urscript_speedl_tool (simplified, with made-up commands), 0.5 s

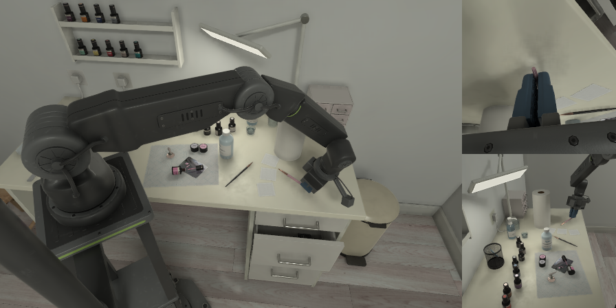R 235 668 536, -21 95 23, -70 2 -71, 4. Camera 704, 0 71 71, 100 0 0

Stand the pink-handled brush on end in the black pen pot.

speedl(in_tool([-0.154, -0.007, -0.125, 0.05, 0.49, -0.47]), a=5)
rq_move(254)
